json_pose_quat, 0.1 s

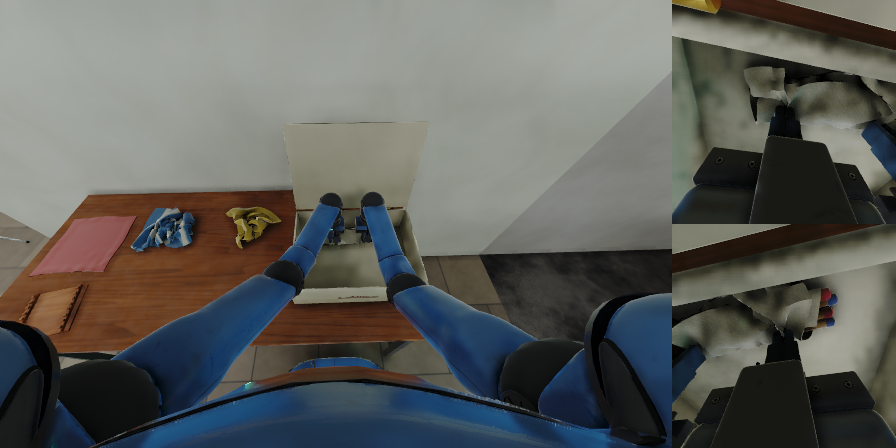R 612 -147 44, 2 0 -100, -1 -100 0, 4. L 613 -8 44, 2 0 -100, 0 -100 0, 3. Base. Camera 104 -3 832, 60 -2 -80, -4 -100 0
{"right": {"position": [0.612, -0.147, 0.044], "rotation": [0.002, -1.000, 0.004, -0.008], "gripper": 0.004}, "left": {"position": [0.613, -0.008, 0.044], "rotation": [0.002, 1.000, -0.002, 0.008], "gripper": 0.003}, "base": [0.000, 0.000, 0.000]}

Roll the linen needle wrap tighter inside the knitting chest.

{"right": {"position": [0.600, -0.146, 0.043], "rotation": [0.002, -1.000, 0.004, -0.004], "gripper": 0.002}, "left": {"position": [0.601, -0.008, 0.044], "rotation": [0.001, 1.000, -0.002, 0.003]}}
